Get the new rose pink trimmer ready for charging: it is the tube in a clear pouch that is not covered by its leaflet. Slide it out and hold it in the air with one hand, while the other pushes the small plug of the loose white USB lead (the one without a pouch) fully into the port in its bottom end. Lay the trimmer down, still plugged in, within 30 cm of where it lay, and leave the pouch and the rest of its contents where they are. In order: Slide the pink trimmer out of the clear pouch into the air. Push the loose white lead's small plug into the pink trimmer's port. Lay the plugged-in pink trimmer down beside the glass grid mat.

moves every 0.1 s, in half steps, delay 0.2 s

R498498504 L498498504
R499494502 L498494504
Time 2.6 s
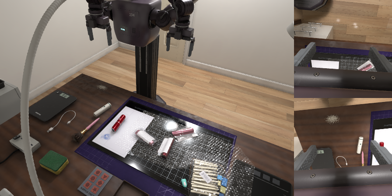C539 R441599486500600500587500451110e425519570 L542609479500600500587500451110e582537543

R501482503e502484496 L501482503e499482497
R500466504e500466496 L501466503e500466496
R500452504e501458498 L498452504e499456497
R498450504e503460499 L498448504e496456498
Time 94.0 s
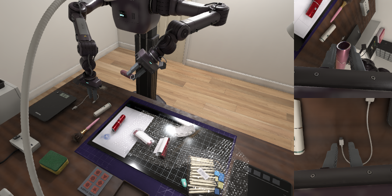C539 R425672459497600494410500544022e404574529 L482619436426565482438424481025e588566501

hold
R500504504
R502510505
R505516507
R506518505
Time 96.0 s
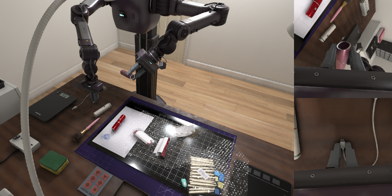C539 R426678460497600494411500545009e407578529 L482619435426565482438424481025e588566501

hold
R498486504 L492498507
R498474504498498499500 L484500510
R498458508498496499500 L475500514
R500446513498490499500 L470500516
R499440520496478498500 L466502519
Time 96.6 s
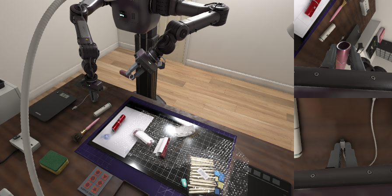C539 R426674460497600493410500544009e403575529 L479619436426565482438424481025e587566499

R498440530494466495500 L466502519
R499442533494460495500 L466502519
R501446534493460496500 L464502518
R503450530490462497500 L467502517
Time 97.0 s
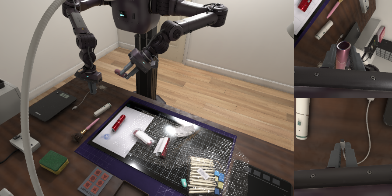C539 R425661464501599489403504525009e391566535 L472620440426565482438424481025e585566496

R503452530490462497500 L467502517
R504452531490460497500 L467502517
R505452530490460497500 L466502519
R506454528489462499500e473464531 L466502519
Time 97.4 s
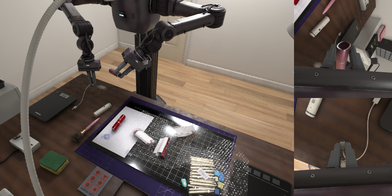C539 R426650471507598484400506495009e381559542 L464621443426565482438424481025e581567492

R509454527488462501500e476468530 L467502517
R511454528488462501500e478476529 L467502517
R511458523488462501500e482478527 L469502518
R516460513488466501500 L475502514
